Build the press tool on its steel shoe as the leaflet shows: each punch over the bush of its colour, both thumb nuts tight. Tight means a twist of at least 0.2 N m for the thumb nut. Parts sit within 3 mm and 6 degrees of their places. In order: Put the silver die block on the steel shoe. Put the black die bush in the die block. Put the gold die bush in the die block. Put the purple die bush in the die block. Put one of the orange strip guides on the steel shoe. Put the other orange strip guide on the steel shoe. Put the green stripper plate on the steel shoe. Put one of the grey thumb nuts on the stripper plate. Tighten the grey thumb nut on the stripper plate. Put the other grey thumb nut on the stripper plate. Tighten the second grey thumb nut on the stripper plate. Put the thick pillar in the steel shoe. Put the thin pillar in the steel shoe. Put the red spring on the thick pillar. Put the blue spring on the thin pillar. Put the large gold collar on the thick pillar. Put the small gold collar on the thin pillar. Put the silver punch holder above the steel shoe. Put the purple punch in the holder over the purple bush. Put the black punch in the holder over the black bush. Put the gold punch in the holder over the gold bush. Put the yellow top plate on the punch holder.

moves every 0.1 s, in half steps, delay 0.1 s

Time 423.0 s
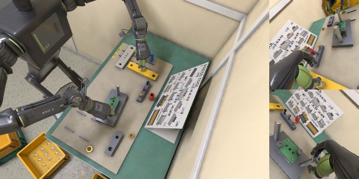C562 R479708326501600502599500489031t515524624i524570626m506570625r490541563l478540557e391640287 L523705407500600500468500595040t515481624i524426625m506425625r490460566l479461559e489644500

R496478500
R496460500
R496452500
R496454502
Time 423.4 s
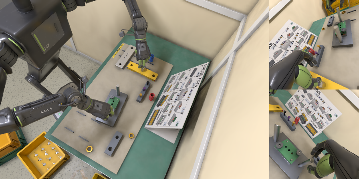C562 R478704325501600502599499489031t515524624i524570626m506570625r490540566l479539559e389638287 L523705407500600500468500595040t515481624i524426625m506425625r490460566l479461559e489644500

R496470502
hold
hold
hold
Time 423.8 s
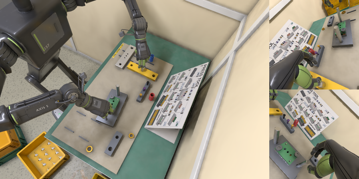C562 R478697325501600502599499489031t515524624i524570626m506570625r490540566l479539559e388636287 L523705407500600500468500595040t515481624i524426625m506425625r490460566l479461559e489644500

hold
R493494490500502500500t500494500i500506500m500506500 L504496485t500503500i500497500m500497500
R484492477498504501500t500491500i500509500m500509500 L513496467
R476490461498504501500 L521498447
R469492451498506501500t500496500e459496494 L526498436
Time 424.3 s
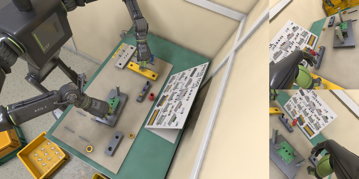C562 R477697323500600501599500488041t515519624i524575626m506575625r490540566l479539559e386636287 L525704404500600500468500595044t515482624i524423625m506423625r490460566l479461559e491644496

R467494447498506501500 L528496430
R465496448498506501500 L530496430
R466498450500506500500 L530498434
R467500452500506500500 L532498438
